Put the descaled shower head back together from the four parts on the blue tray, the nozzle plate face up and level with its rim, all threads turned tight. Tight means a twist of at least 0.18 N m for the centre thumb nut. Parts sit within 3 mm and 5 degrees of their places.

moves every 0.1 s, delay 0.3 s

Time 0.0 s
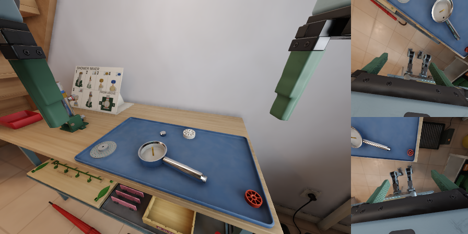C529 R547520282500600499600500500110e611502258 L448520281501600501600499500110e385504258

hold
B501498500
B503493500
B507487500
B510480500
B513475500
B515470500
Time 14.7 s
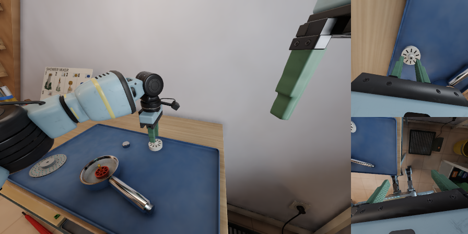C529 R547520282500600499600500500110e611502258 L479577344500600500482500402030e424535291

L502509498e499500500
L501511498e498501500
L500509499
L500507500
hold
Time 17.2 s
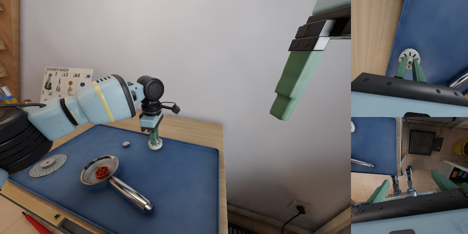C529 R547520282500600499600500500110e611502258 L479578343500600500482500402016e423535291

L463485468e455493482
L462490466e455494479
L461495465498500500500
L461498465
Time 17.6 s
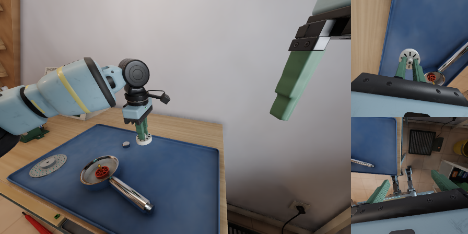C529 R547520282500600499600500500110e611502258 L469566333500600501482501402017e410530287

L464503467
L469507472
L479510481
L489510490
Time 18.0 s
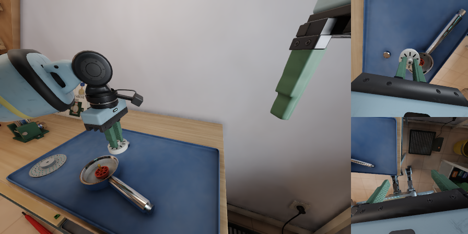C529 R547520282500600499600500500110e611502258 L454563321500600501482501402016e391529277

L496507496
L499504499
hold
hold
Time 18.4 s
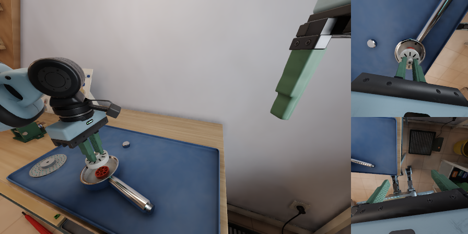C529 R547520282500600499600500500110e611502258 L443566310500600500482500402016e381533270

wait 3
L500501500
L500504500
L500505500
L500505500
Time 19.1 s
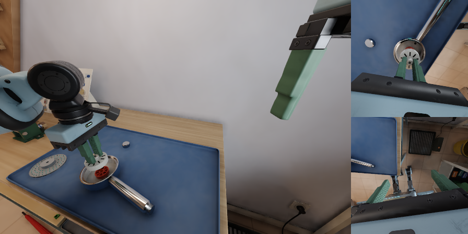C529 R547520282500600499600500500110e611502258 L442567310500600500482500402016e380533270

L500505500
L500506500
L500505500
L500505500
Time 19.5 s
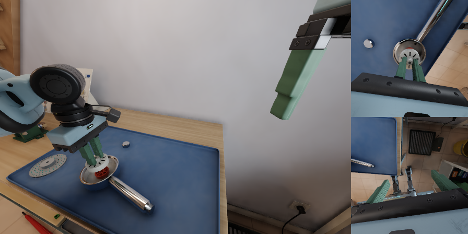C529 R547520282500600499600500500110e611502258 L442569310500600500482500402016e380534270

L500505500
L500506500e499500500
L500506500e499499499
L500505500
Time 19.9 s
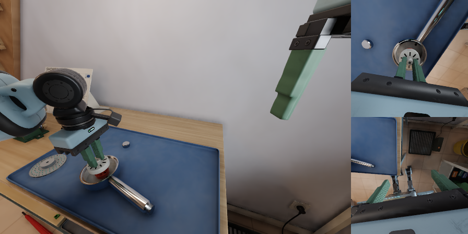C529 R547520282500600499600500500110e611502258 L442571310500600500482500402016e380535270

L500505500
L500505500
L500505500
L500505500
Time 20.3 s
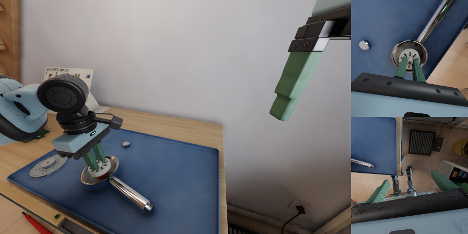C529 R547520283500600499600500500110e611502259 L442574310500600500482500402016e379536270

L500505500
L500505500
L500506500
L500506500
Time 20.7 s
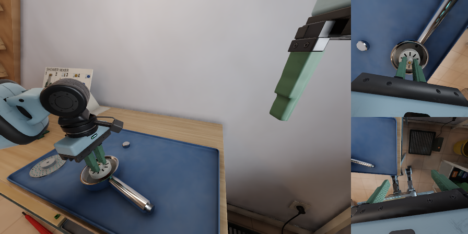C529 R547520283500600499600500500110e611502259 L442576310500600500482500402016e379537269

L500505500
L500505500
L500504500
hold
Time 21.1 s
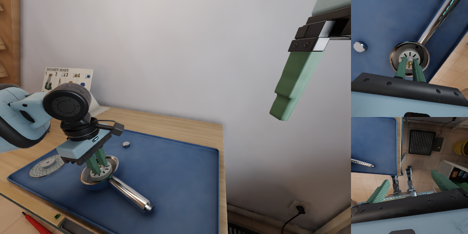C529 R547520283500600499600500500110e611502259 L442579310500600500482500402016e379538269

hold
L500500500
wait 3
L500500500500500500510
hold
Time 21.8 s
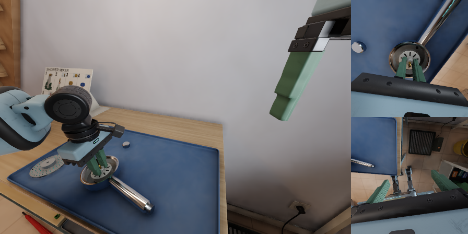C529 R547520283500600499600500500110e611502259 L442580310500600500482500402016e379539269

hold
hold
L500497500
L500490500
L496482501500500500521
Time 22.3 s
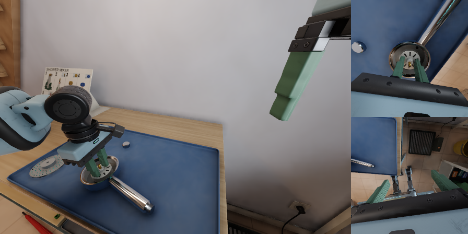C529 R547520283500600499600500500110e611502259 L442580310500600500482500402026e379539269

L485475503
L471475505
L457484508
L449494509e480502477
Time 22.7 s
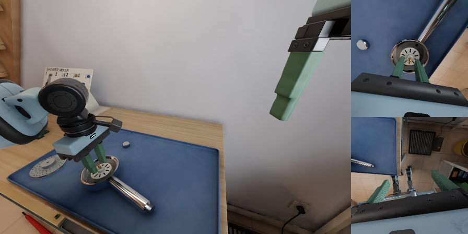C529 R547520283500600499600500500110e611502258 L441574310500600500482500402034e379537269

L447500509e481503477
L447502510e483506479
L447506510e486506481
L449509509
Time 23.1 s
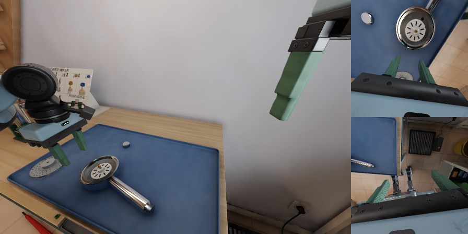C529 R547520283500600499600500500110e611502258 L422569314500600500482500402047e372536262

L454512508
L463514507
L476514504
L488511502
